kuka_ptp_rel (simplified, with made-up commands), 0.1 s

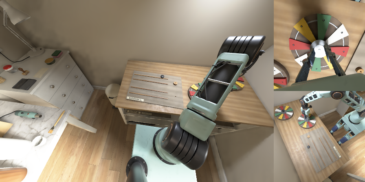R joints 26 59 -26 76 28 52 97, 480 -393 844, -1 0 -100, -41 91 1, 38. Torso joints 385. Base. Camera -11 145 1507, 53 8 -84, 14 -99 0

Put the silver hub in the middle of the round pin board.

PTP_REL {A1 0.05, A2 0.24, A3 0.06, A4 -0.10, A5 0.06, A6 -0.13, A7 -0.02}
GRIP(1.2)
